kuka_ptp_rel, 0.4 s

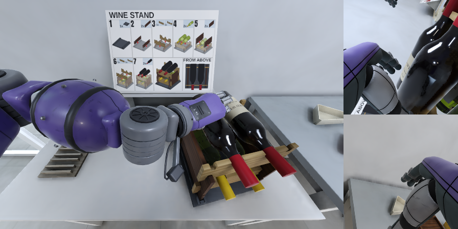R joints 118 102 -55 136 -119 90 -119, 387 -441 395, 32 -22 -92, 76 -52 39, 96, tips 15 -12 123, 21 106 124, 4 106 125, -13 107 122. L joints 116 30 -94 140 12 -61 52, 418 -106 278, 67 -27 -69, -17 85 -50, 91, tips 15 6 124, 21 -100 125, 4 -100 125, -13 -99 122. Torso joints 425. Base. Head 0 43. Camera 171 0 512, 73 0 -68, 0 -100 0

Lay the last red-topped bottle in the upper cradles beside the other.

R: PTP_REL {A1 0.04, A2 -0.03, A3 0.07, A4 -0.02, A5 0.05, A6 0.06, A7 -0.03}
L: PTP_REL {A1 10.63, A2 10.23, A3 3.41, A4 -2.78, A5 19.40, A6 13.11, A7 -7.99}
L: GRIP(96.0)
L: SET_thumb({thumb_x 0.0, thumb_y 5.4, thumb_z -1.0})
L: SET_index({index_x -0.1, index_y -5.1, index_z -0.9})
L: SET_middle({middle_x 0.0, middle_y -5.1, middle_z -0.1})
L: SET_ring({ring_x 0.0, ring_y -6.0, ring_z -0.1})
